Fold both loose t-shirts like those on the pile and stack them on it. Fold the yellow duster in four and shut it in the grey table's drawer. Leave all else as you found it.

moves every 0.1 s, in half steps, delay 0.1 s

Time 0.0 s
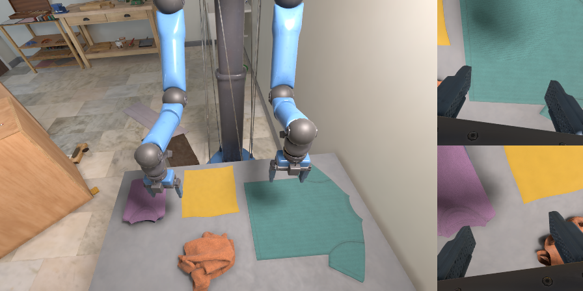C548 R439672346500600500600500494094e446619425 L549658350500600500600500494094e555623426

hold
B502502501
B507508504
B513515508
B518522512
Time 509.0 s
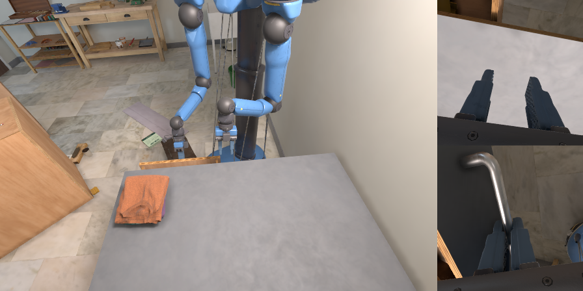C548 R432732428504585447496553585010e464661527 L498685405496595470600505503042e559660467

R507504454496508496500 L523498493497500500500
R508506461 L517500495497500500500
R507506472497508497500 L512498495
R506506486
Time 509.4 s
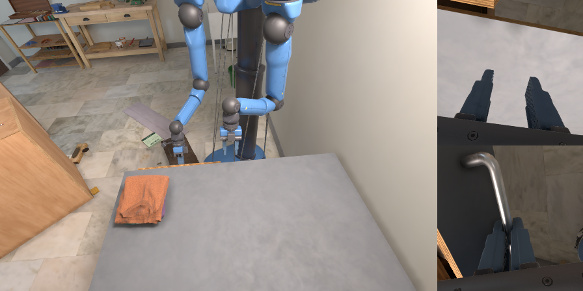C548 R432732420504584445496555584010e462661521 L502684404496595469600505503042e561660469

hold
hold
R504506499
R504506496
R505506493
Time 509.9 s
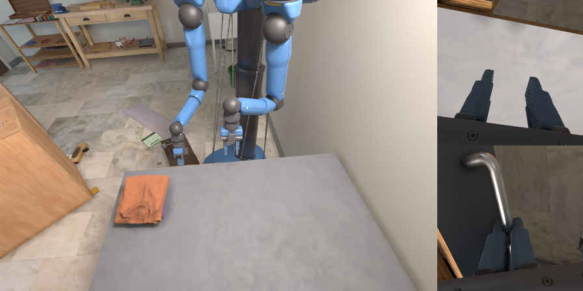C548 R432732419504583445496555583010e461661521 L502684404496595469600505503042e561660469

R506506492499508496500
R505506493
R505506493
R505506490
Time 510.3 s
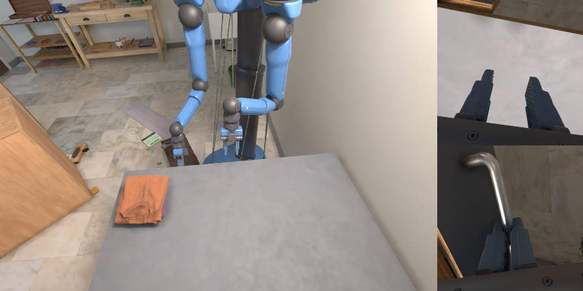C548 R432732418504583444496556583010e461661520 L502684404496595469600505503042e561660469

R505506490499508496500
R505504490
R505504493
R505504493
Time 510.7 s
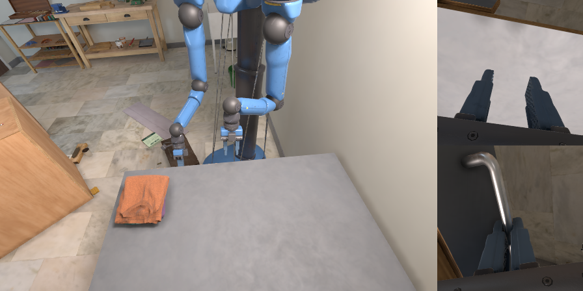C548 R432732416503583444496556583010e461661519 L502684404496595469600505503042e561660469

R505504493499508496500
R505504490
R505504490
R503504492499508496500
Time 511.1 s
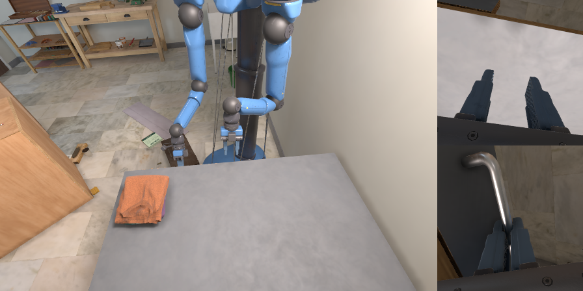C548 R432732414503582443496557582010e460661518 L502684404496595469600505503042e561660469

R503504492
R503504492
hold
hold
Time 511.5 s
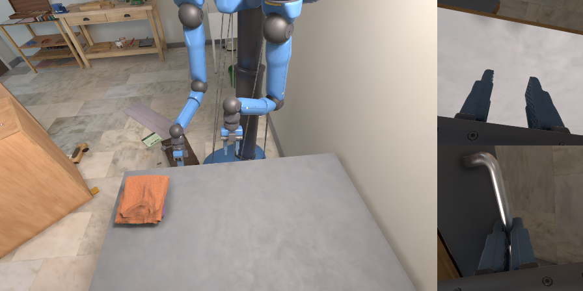C548 R432732414503582443496557582010e460661518 L502684404496595469600505503042e561660469

hold
R501500499500500500500
hold
hold
R500500497
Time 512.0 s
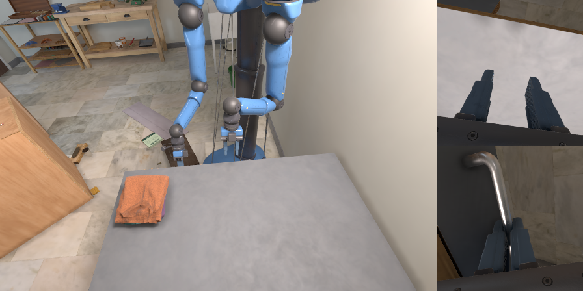C548 R432732414503582443495557582010e460661518 L502684404496595469600505503042e561660469

R500500500500500500500
hold
hold
hold
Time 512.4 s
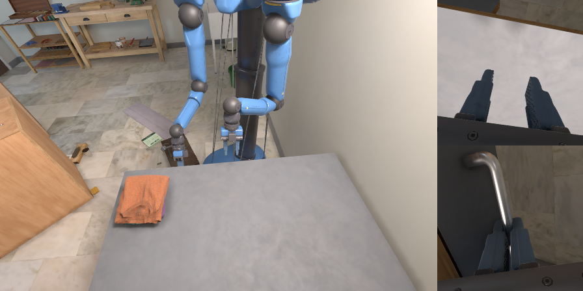C548 R432732414503582443494557582010e460661518 L502684404496595469600505503042e561660469

R500500500500500500520
hold
hold
hold
hold
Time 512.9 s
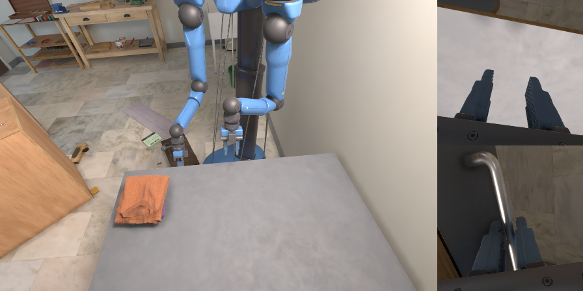C548 R432732414503582443494557582030e460661518 L502684404496595469600505503042e561660469

R500498500
hold
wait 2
R501494504500506497500
R502486509497510494500
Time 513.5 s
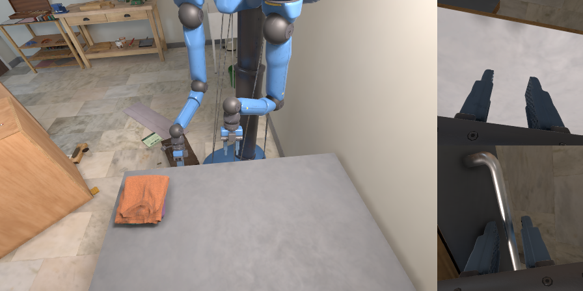C548 R432732414503582443495557582030e460661518 L502684404496595469600505503042e561660469

R502474517499506496500
R500464527 L501500501
R498458528
R498458528500502500500
